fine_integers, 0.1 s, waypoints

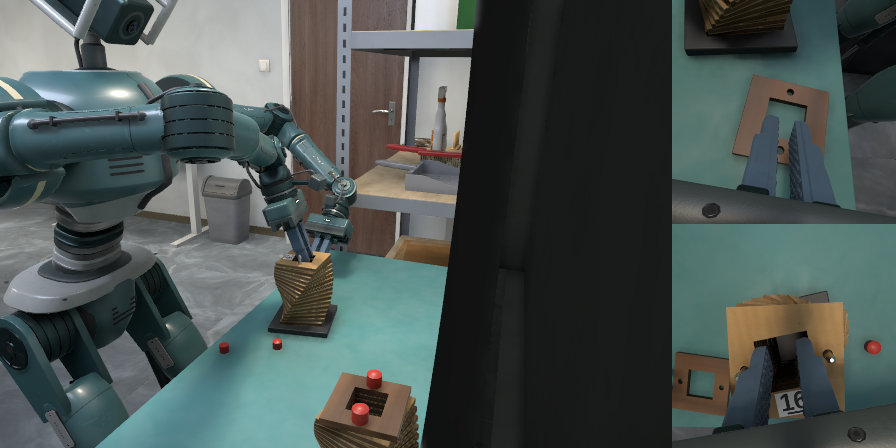R 365 131 930, 34 6 -94, 18 -98 0, 20. L 315 297 839, -11 -72 -68, -99 15 0, 10. Base. Camera 720 -672 1281, -32 89 -31, 94 34 1
36473,13055,93028,-30523,-2768,-5489,2005,31546,29745,83863,15874,-18448,6914,1021,0,0,0

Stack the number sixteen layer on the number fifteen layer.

36464,13044,93046,-30520,-2775,-5488,2660,30824,29865,83329,15853,-18472,6892,1021,0,7,-3
